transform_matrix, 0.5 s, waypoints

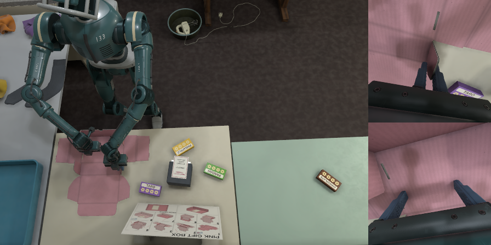R 515 -68 15, 1 0 -100, -6 100 0, 103. L 612 97 53, 19 1 -98, -7 100 -1, 13. Base. Camera 917 528 1512, -36 -7 -93, -4 100 -5
right matrix: -0.998 -0.058 0.006 0.515 -0.058 0.998 0.002 -0.068 -0.006 0.001 -1.000 0.015; gripper: 0.103
left matrix: -0.979 -0.073 0.193 0.612 -0.073 0.997 0.007 0.097 -0.193 -0.007 -0.981 0.053; gripper: 0.013
base: 0.000 0.000 0.000

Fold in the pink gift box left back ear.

right matrix: -0.998 -0.062 0.002 0.515 -0.062 0.998 0.010 -0.073 -0.003 0.010 -1.000 -0.004; gripper: 0.104
left matrix: -0.982 -0.074 0.177 0.617 -0.071 0.997 0.025 0.095 -0.178 0.012 -0.984 0.044; gripper: 0.000
